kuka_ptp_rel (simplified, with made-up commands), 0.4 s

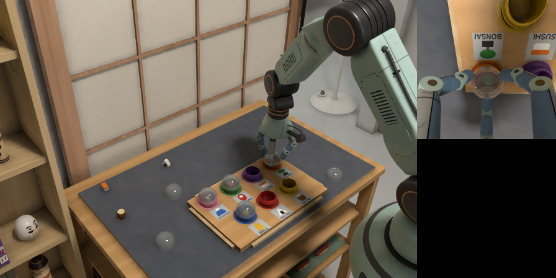R joints 95 33 111 18 39 -81, -74 -468 60, 0 0 -100, 87 -49 0, 46, tips 0 -30 146, 27 16 146, -27 16 146. Torso joints 160. Base. Camera 727 209 861, -51 -63 -58, -78 63 0

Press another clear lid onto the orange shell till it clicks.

GRIP(51.6)
SET_thumb({thumb_x 0.0, thumb_y -7.7, thumb_z 1.3})
SET_index({index_x 8.8, index_y 5.3, index_z 1.9})
SET_middle({middle_x -8.3, middle_y 5.2, middle_z 1.8})
